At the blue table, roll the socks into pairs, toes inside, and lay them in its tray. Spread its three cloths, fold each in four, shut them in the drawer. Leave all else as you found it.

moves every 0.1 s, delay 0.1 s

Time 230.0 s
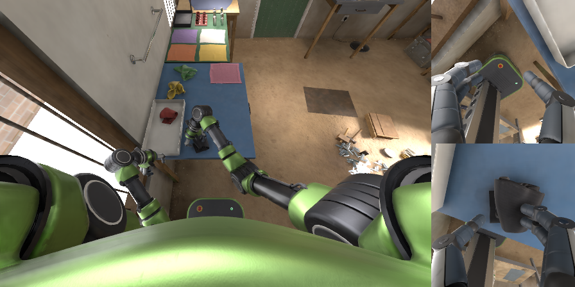C564 R471690344501600502582498557056t500463645i512536647m488536647e531645281 L421685304500600500570500572065t500542646i512459647m488459647e458654225 E500563

R506484503492500511500t500499500i500502500m500502500
R506484503493500510500
R505486502494500509500t500499500
R504490501
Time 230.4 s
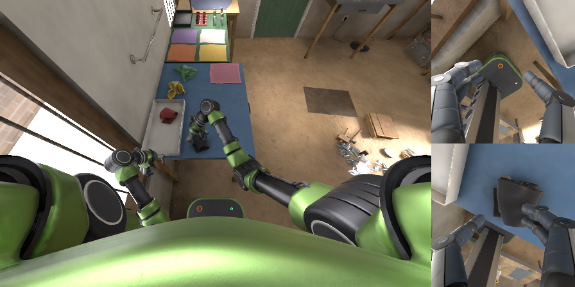C564 R472684345488599492581515557058t500462645i512537647m488537647e533644284 L421685304500600500570500572065t500542646i512459647m488459647e458654225 E500563

R502494500498500503500
hold
hold
hold
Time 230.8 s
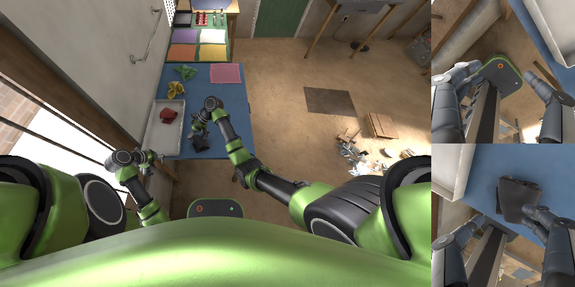C564 R473682346483598488580521556059t500462645i512538647m488538647e534644285 L421685304500600500570500572065t500542646i512459647m488459647e458654225 E500563

hold
R505501501499502501500
R510503502499503503500
R514506503498505504500
R516508503498505505500
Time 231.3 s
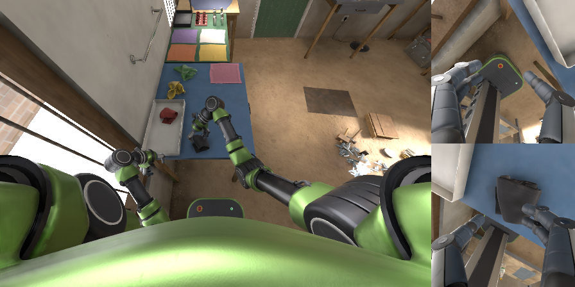C564 R474682346481597488581522554059t500462645i512538647m488538647e536644285 L421685304500600500570500572065t500542646i512459647m488459647e458654225 E500563

R516510503497506505500
R515512503497507506500t500499500
R513514503496507506500
R511515502497507506500
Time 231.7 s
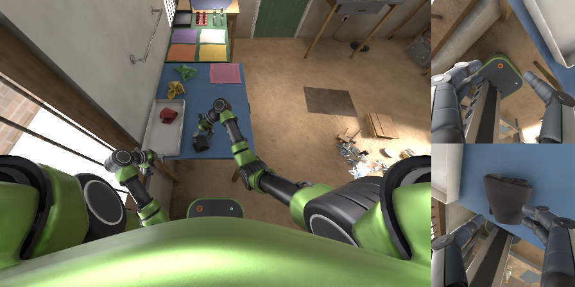C564 R479685348474596486583529548059t500462645i512538647m488538647e539646284 L421685304500600500570500572065t500542646i512459647m488459647e458654225 E500563

R507516501497506505500
R504516500498505504500
R502517500
R501518499
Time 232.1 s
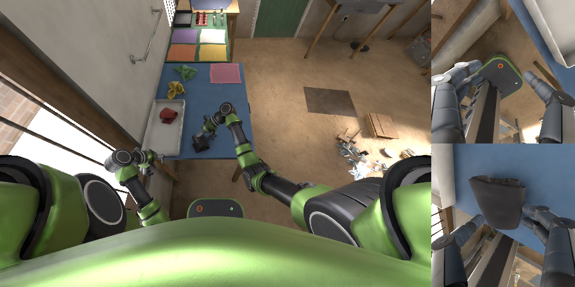C564 R482691348467593484584536540060t500461645i512538647m488538647e542647282 L421685304500600500570500572065t500542646i512459647m488459647e458654225 E500563

R501517499
R501515499
R500510499
hold
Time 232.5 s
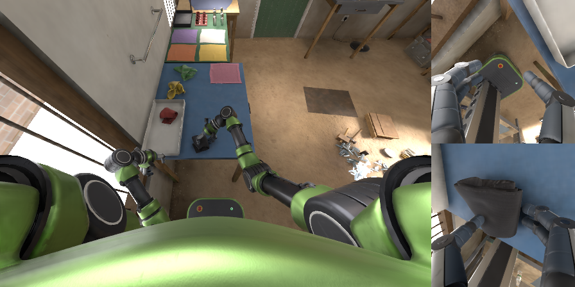C564 R482697348466593484584537539060t500461645i512538647m488538647e543647282 L421685304500600500570500572065t500542646i512459647m488459647e458654225 E500563

hold
Ri500501500m500501500
hold
Rm500502500
Ri500502500
Rt500501500i500499500m500499500
R500501499500500501500t500505500i500496500m500496500
R500502499t500506500
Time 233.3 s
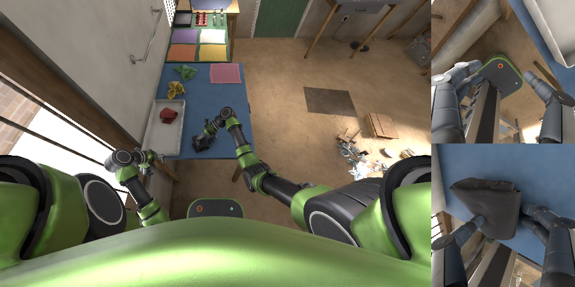C563 R483696354466593485585537539059t500461645i512537646m488537646e543646287 L422683309500600500570500571065t500542646i512459647m488459647e458652230 E500563

R499502498t500506500i500496500m500496500
R499502498499500501500t500505500i500496500m500496500
Rt500505499i500495500m500495500
R499502498t500505499
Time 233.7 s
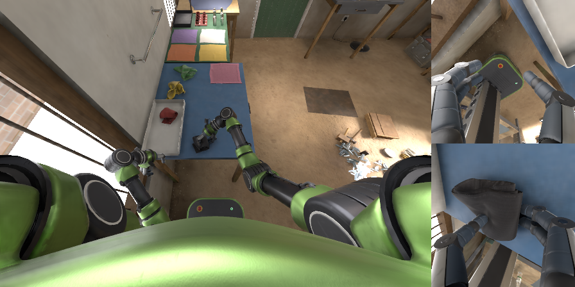C564 R482699349466593485584537539048t500467645i512532646m488532646e542647282 L421685304500600500570500572065t500542646i512459647m488459647e457654225 E500563

R499502498500500501500t500505499i500496500m500496500
Rt500504500i500496500m500496500
R499502498t500504500
R499502498499499501500t500504500i500497500m500497500
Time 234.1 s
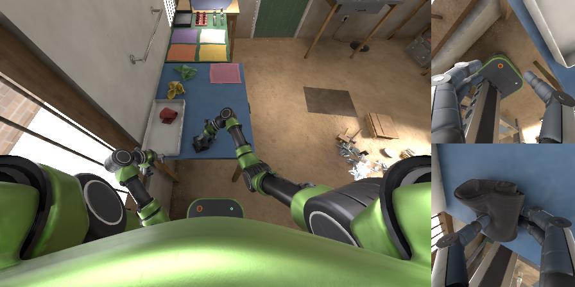C564 R481699348465592484584538539039t500472644i512527646m488527646e542647282 L421685304500600500570500572065t500542646i512459647m488459647e457654225 E500563

Rt500504500i500497500m500497500
R499502498i500497500m500497500
R499502498500500501500t500504500i500497500m500497500
R499502498t500504499i500497500m500497500
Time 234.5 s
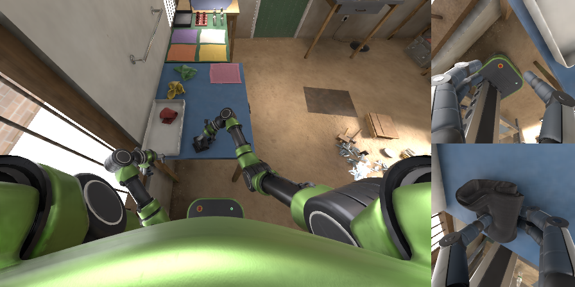C563 R482698353464592484584539538032t500475645i512524646m488524646e543645287 L422683309500600500570500571065t500542646i512459647m488459647e458652230 E500563

hold
Rt500504499i500497500m500498500
Rm500498500
hold
Rm500498500
Rt500503500i500498500
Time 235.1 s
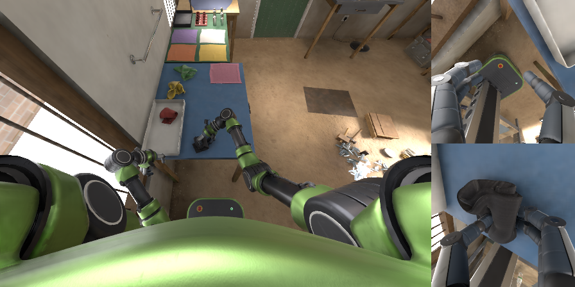C563 R480698351464592484583540539026t500477645i512521646m488520646e542646285 L421683307500600500570500571065t500542646i512459647m488459647e456653227 E500563

hold
hold
Rt500504499i500498500m500498500
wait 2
Ri500498500m500498500
hold
Ri500498500
hold
R501499501500500498500
R504496504502500496500i500498500m500498500
R507492507503500493500
R508490509504499492500t500504500
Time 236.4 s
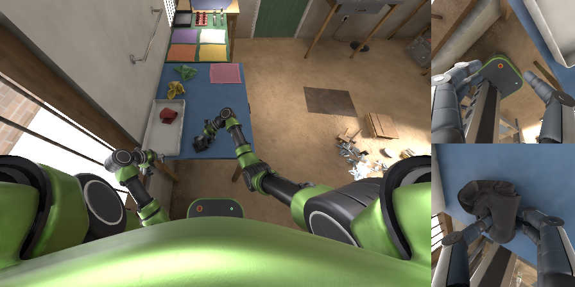C563 R481698352466593485584537539024t500478644i512520646m488519646e541646285 L421683307500600500570500571065t500542646i512459647m488459647e457653228 E500563

R508490510505499490500i500498500
R507489510505500490500t500504499i500497499m500498499
R505490507505500489500t500504499m500497499
R503490504505499488500i500497499
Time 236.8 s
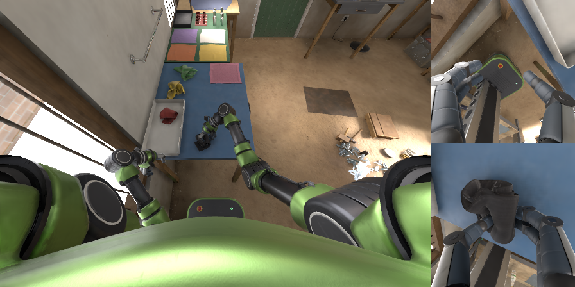C564 R484696353477597490588525541021t500481644i512519646m488518646e541646284 L421685304500600500570500572065t500542646i512459647m488459647e458654225 E500563

R500491501506499488500
R498491499506499488500m500498500
R496491498506499487500
R495491498507499487500
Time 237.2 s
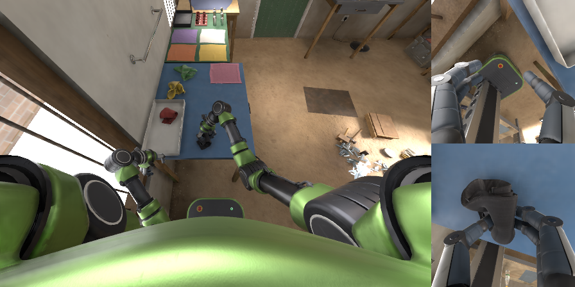C564 R485693354492600496590509544019t500482644i512518646m488518646e539646284 L421685304500600500570500572065t500542646i512459647m488459647e458654225 E500563

R494492498507499487500i500497500
R493493497507499486500
R492494497507499486500
R491495497507499486500t500503499m500497499
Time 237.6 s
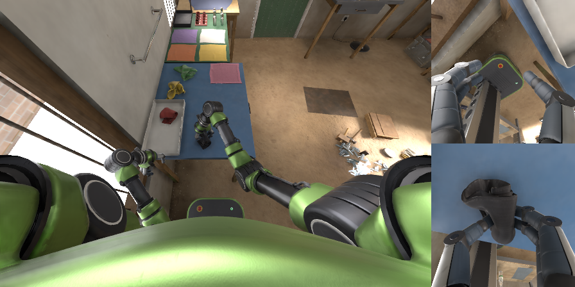C564 R483691353508600505589491545019t500482644i512517646m488518646e535645283 L421685304500600500570500572065t500542646i512459647m488459647e458654225 E500563

R490498496507498486500
R490500495507498486500
R488501493507498487500
R487501492507498487500
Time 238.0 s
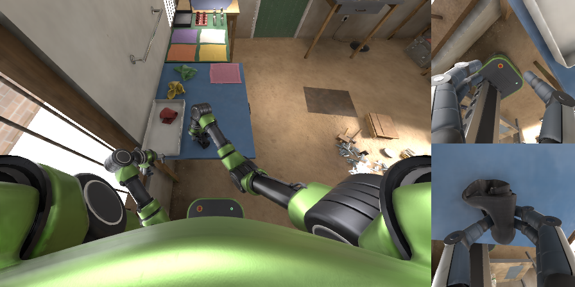C564 R480690352525596513585472545018t500482644i512517646m488517646e530644282 L421685304500600500570500572065t500542646i512459647m488459647e458654225 E500563

R486502491507499487500
R487503491507499487500
R488504491507498488500
R489504492507498488500
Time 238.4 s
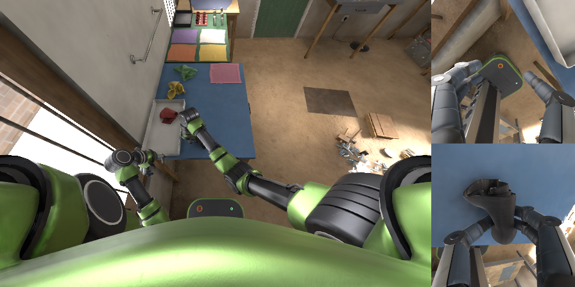C564 R475691350539589522578455543018t500482644i512517646m488517646e524643281 L421685304500600500570500572065t500542646i512459647m488459647e458654225 E500563

R489504493507498489500
R490505494506499490500
R491506494506499490500
R492507494506499490500
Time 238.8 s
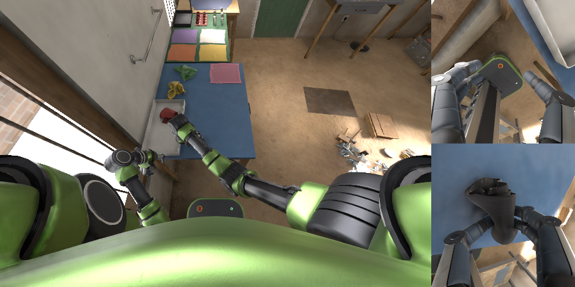C564 R472693348550581529571442541018t500482644i512517646m488517646e519642279 L421685304500600500570500572065t500542646i512459647m488459647e458654225 E500563

R493506494505499491500
R494506495505499492500
R496504496504499495500
hold
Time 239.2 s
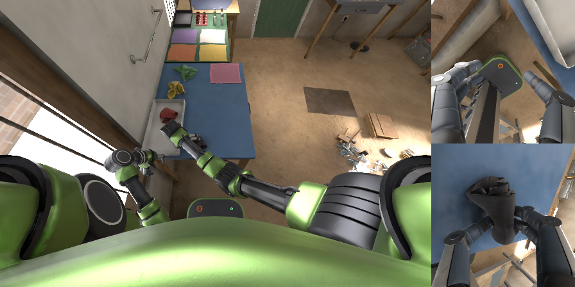C564 R469695346558573535563432537018t500482644i512517646m488517646e514640278 L421685304500600500570500572065t500542646i512459647m488459647e458654225 E500563

R500500499501500499500
hold
R500499499
hold
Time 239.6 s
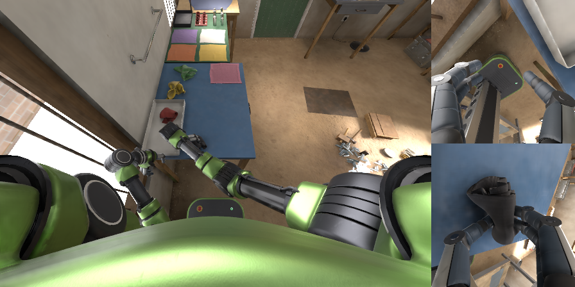C563 R468694349560572536562430536018t500482644i512517646m488517646e513638280 L421683307500600500570500571065t500542646i512459647m488459647e457653227 E500563

hold
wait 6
R501500499498500502500t500502500
R500499499497500505500t500500501i500500499m500499500
R499499498496500507500t500497501i500503500m500503500
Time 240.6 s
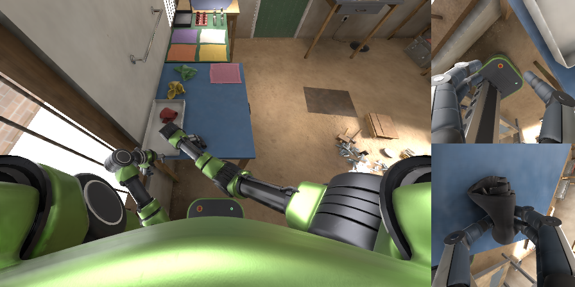C564 R469696346559572536562431537018t500482644i512517646m488517646e513639278 L421685304500600500570500572065t500542646i512459647m488459647e458654225 E500563

R498499498496500508500t500494501i500506501m500506501
R497500497495500509500t500493501i500507501m500508501
R495500496494500510500t500494500
R492500494494500511500t500488500i500510500m500511500
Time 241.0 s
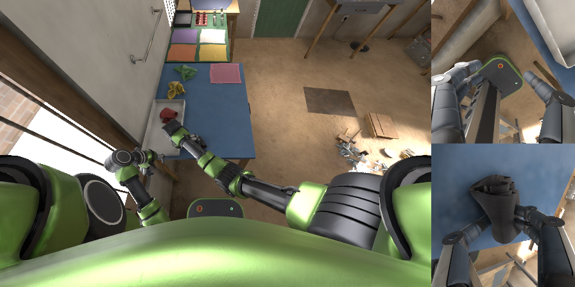C564 R468696346552579532568439540029t500476646i512522647m488522647e516640278 L421685304500600500570500572065t500542646i512459647m488459647e458654225 E500563

R490500493494500511500t500497500i500503500m500503500
R493500495494500511500t500492500i500508500m500508500
R497499498493500512500t500497500i500504500m500503500
R501497499493500512500t500493500i500507500m500507500
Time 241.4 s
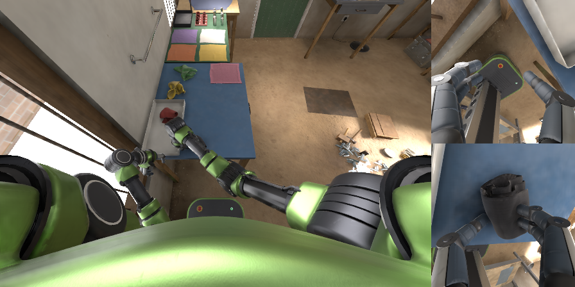C564 R464696344542587525575451545044t500469646i512529647m488530647e518641278 L421685304500600500570500572065t500542646i512459647m488459647e458654225 E500563

R502495500493500512500t500497500i500503500m500503500
R503493500493500512500t500495500i500506500m500506500
R503491500493500512500i500504500m500504500
R502490500493500512500t500495500i500506500m500506500
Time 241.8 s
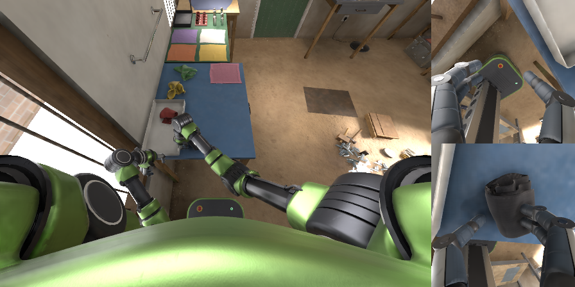C564 R464695343528594517581467548055t500463646i512535647m488535647e521643279 L421685304500600500570500572065t500542646i512459647m488459647e458654225 E500563

R503489501493500512500m500503500
R503487501493500512500t500495500i500505500m500505500
R504486501493500511500
R504485501494500511500t500496500i500504500m500504500
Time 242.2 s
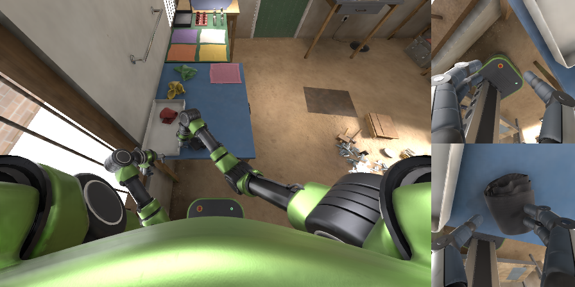C564 R464692344514599509585483551065t500458646i512541647m488540647e525643281 L421685304500600500570500572065t500542646i512459647m488459647e458654225 E500563

R503484500494500510500t500496500i500504500m500504500
R504483500494500510500
R504483501495500509500t500497500i500504500m500504500
R504484501495500508500
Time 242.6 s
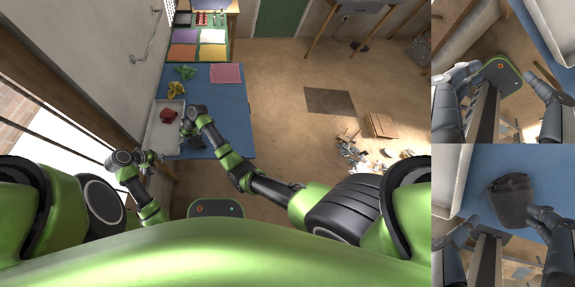C564 R465686344502600501586498551074t500453646i512545647m488545647e528644282 L421685304500600500570500572065t500542646i512459647m488459647e458654225 E500563

R503485501496500507500
R502490500497500505500
hold
R501498499
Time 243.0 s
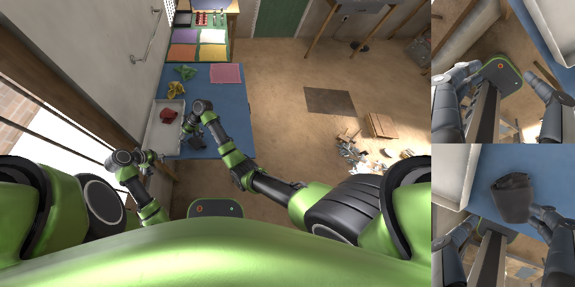C564 R465681344493600496586508551079t500452646i512548647m488547647e530644284 L421685304500600500570500572065t500542646i512459647m488459647e458654225 E500563

hold
hold
R505492501 L501497505500498500500t500501500
R510485503 L501495511500497500500t500502500i500499500m500499500
R515481503 L501493516500496500500
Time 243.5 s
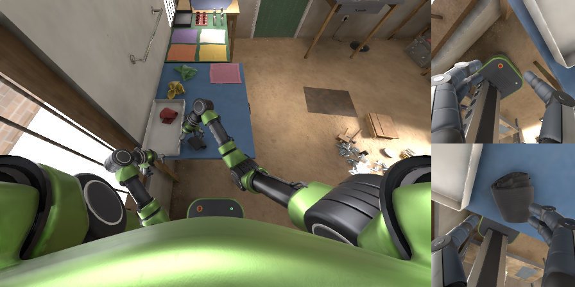C564 R466681344492600496586509551079t500452646i512548647m488548647e530644284 L421685305500600500569500572065t500542646i512459647m488459647e457654225 E500563

R518484502500502500500 L501492519500496500500i500498500m500498500
R521489499500505500500t500504500i500498500m500498500 L501492521501495500500
R523493497500508501500t500501500i500499500m500499500 L501491522501495500500t500501500m500498500
R526496496500510501500t500503500i500498500m500498500 L501491523500495500500
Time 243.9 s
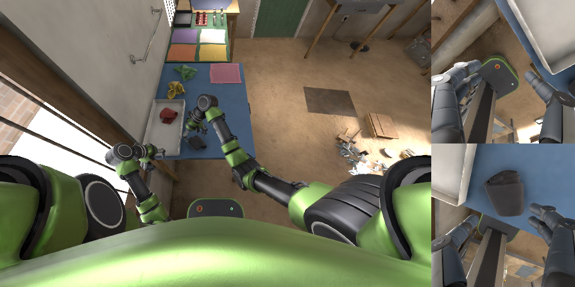C564 R471675346492600496587509549078t500452646i512548647m488547647e532644284 L421682311500600500566500575068t500543646i512458647m488458647e453655229 E500563

R528497495500511501500t500499500 L501492525500494500500t500502500i500498500
R530497495500512500500 L500493526500494500500m500499500
R531497494500512500500t500500499i500501500m500501500 L500494527500494500500m500498500
R533497494500513501500t500501500i500499500m500499500 L500495528500494501500
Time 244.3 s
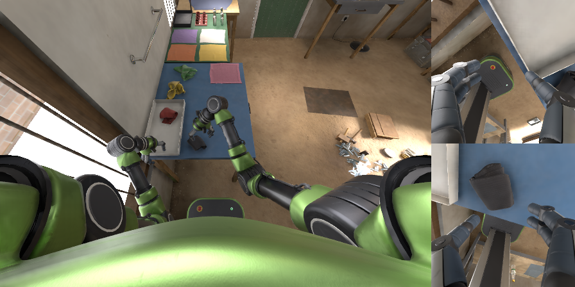C564 R481674344490600497592510538075t500454646i512546647m488546647e538648279 L421680320500600500560500580071t500545646i512456647m488457647e448656236 E500563

R534498494500513501500t500501500i500501500m500500499 L500495529500494501500t500502500i500498500m500498500
R536498493499513501500t500504500i500497499m500497499 L500496529499493501500
R538498493499513501500t500501500m500498500 L500497529498493501500m500498500
R539498492500513501500t500504500i500498500m500498500 L501497529497493502500
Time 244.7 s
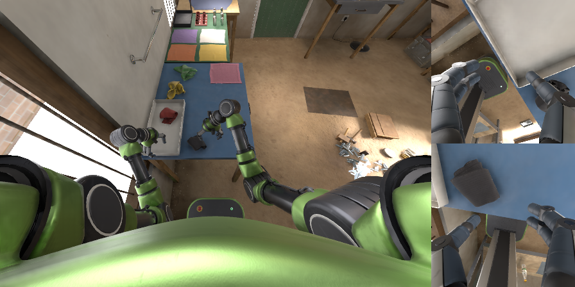C564 R492673343489599498597511523073t500455645i512546647m488545646e544651272 L421678330500600499554501584074t500546646i512455647m488455647e444657244 E500563

R540499492500513500500t500499500i500499500 L500498529497494502500t500501500i500499500
R541499491500513500500 L500497529497494502500
R541499491500513500500t500499500i500499500m500499500 L499498529498494502500t500502500i500498500m500499500
R541499490500512501500 L500498529498494502500
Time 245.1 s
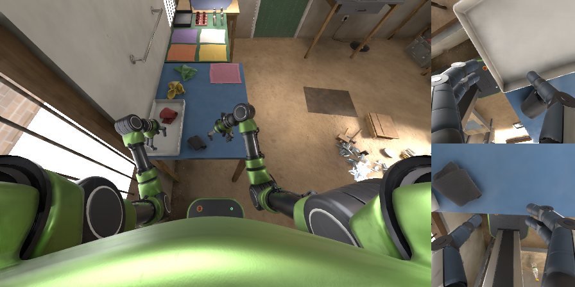C564 R506673340488599500599512507070t500456645i512543646m488543646e550654265 L420678340498600494547506588076t500547646i512454647m488454647e441656254 E500563

R541499490500512501500t500501500 L499498527498494502500i500498500m500498500
R541499489500511501500t500505500i500497500m500497500 L499498526498494501500
R540499490500511500500t500501500i500499500m500499500 L499498525498494501500t500501500
R538500490500510500500t500504500i500497500m500497500 L499498524498495501500i500499500
